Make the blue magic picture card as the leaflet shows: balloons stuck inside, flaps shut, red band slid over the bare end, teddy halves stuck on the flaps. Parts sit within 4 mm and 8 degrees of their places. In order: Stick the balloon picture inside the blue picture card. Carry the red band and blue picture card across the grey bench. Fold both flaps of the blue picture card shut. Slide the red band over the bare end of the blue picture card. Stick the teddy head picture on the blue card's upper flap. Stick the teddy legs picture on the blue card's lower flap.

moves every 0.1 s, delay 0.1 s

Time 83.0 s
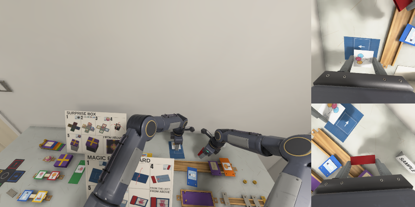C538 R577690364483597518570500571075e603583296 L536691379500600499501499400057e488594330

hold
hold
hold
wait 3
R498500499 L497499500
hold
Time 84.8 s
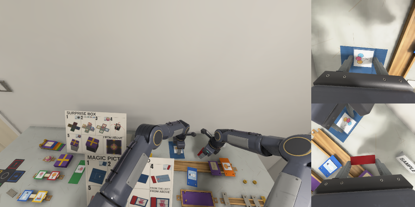C538 R576690364483597518570500571075e603583296 L539706380499600500501500400065e493607331

L499494499
L499491499
hold
L499497499
hold
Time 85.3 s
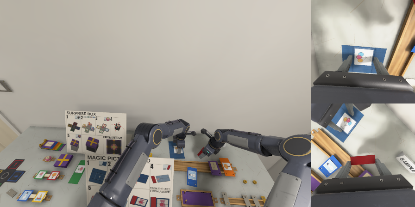C538 R576690364483597518570500571075e603583296 L539703380500600500502500400065e492605331

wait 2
L500500498500499499465
L500501498
L500502499
L499502499
L499503499
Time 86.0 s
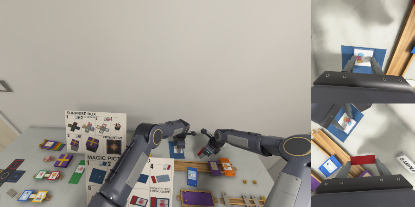C538 R576690364483597518570500571075e603583296 L540704380500600500502500400038e492606331

L499504499
L499506499
L498506499
L498503499
L497501500500501500500
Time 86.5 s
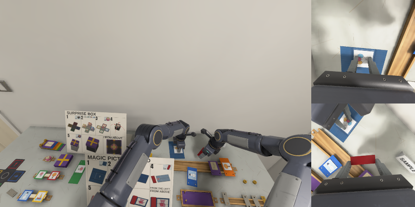C538 R576690364483597518570500571075e603583296 L540706380500600500502500400030e493607332

L494501504500507500500
L489501510500513500500
L485501512500517500500
L484501512500519500500
L482501506500520500500
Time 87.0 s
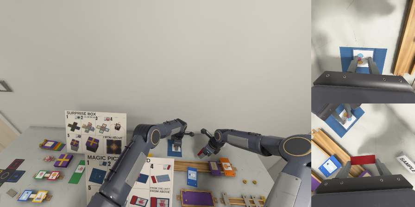C538 R576690364483597518570500571075e603583296 L536706384500600500484500401030e490609333

L481501500500520500500
L480501495500520500500
L479501493500520500500
L479501493500520500500
L479501492500520500500
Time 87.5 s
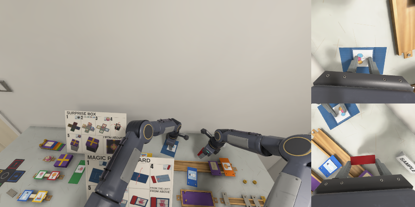C538 R576690364483597518570500571075e603583296 L527706384500600500451500413030e483605335

L481501492500519500500
L482501493500517500500
L488501495500511500500
L494500498
L498495499
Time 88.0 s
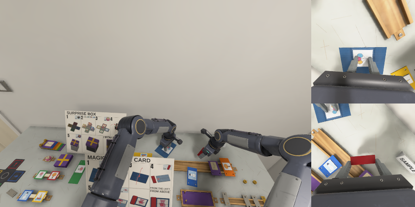C538 R576690364483597518570500571075e604583296 L520706381501600500430500428030e476600336

L498490499
L499490499
hold
hold
L500499499
hold
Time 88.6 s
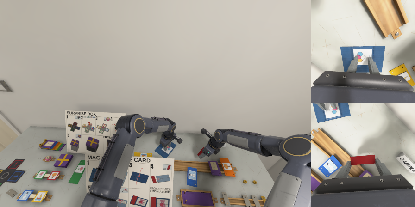C538 R576690364483597518570500571075e603583296 L520703381501600500430500429030e475598336

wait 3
R486499514500498500500 L498499497495498496478
R472499529500497500500 L497499494491496491500
R462500539499496500500 L495500493488495487500
R461500540500496500500 L496499492487495485500
R460500541500496500500 L497498491487495485500
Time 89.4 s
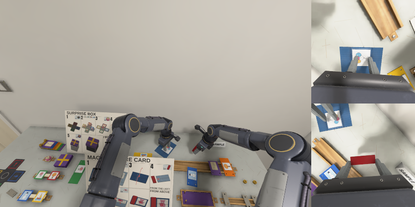C538 R568690374482597516568500574075e597588303 L519703379511599490433500426030e468601338

R461501540501496499500 L497499492489496487500
R465509535501496499500 L498502495493497492500
R471518529501497500500 L499505498
R484530517 L501507498
R494535506 L500508498
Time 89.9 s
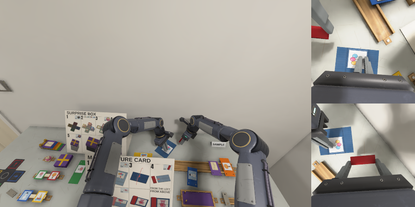C538 R551693391482597515563500578075e581602317 L519703377530592476438500422006e458607340

R500528500 L499505499
R500513498
R498504497
R497500494
R497498495
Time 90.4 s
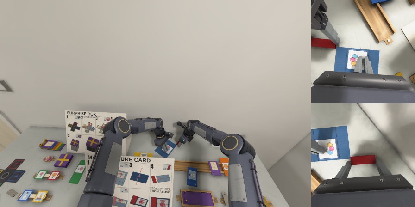C538 R547705395481597515562500578075e578611319 L519705377530592476438500422006e458608341

R497496495
R496494496 L499505499501500500500
R496493495
R495492494
R494491493
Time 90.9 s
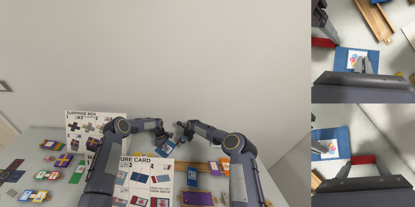C538 R547703394482597516563499578075e578608319 L518705377530592476438500422006e458608341

R493490492
R492491490
R491494489
R490497488
R489500486
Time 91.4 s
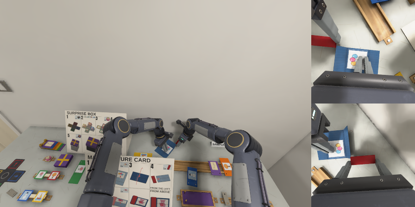C538 R545698392481597516563499578075e579603318 L518705377530592476438500422006e458608341

R488504485
R489507486
R492507488
R505497497
R521484506
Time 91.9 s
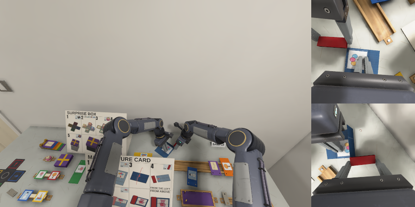C537 R540699386480597515562501578075e579599317 L519705377530592476438500422006e458608341

R533475505e519493491
R535476497e524490488
R524486494
R509494497
hold
